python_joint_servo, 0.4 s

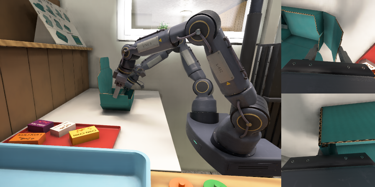R joints 30 27 17 98 -45 23 18, 570 -364 24, 54 -4 -84, 6 100 -1, 9. L joints -29 41 4 76 -19 49 36, 561 -71 124, 33 -30 -90, 10 96 -28, 60. Torso joints 399. Base. Camera 461 726 323, -3 -97 -25, -100 2 3
right.servo_j([0.516, 0.463, 0.298, 1.718, -0.792, 0.409, 0.310])
right.gripper.move(0.009)
left.servo_j([-0.511, 0.718, 0.063, 1.328, -0.324, 0.848, 0.621])
left.gripper.move(0.060)
torso.move(0.399)
base.move(0.000, 0.000, 0.000)

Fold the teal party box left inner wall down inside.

right.servo_j([0.501, 0.464, 0.264, 1.744, -0.829, 0.346, 0.350])
right.gripper.move(0.004)
left.servo_j([-0.715, 0.901, 0.003, 1.013, -0.401, 1.108, 0.733])
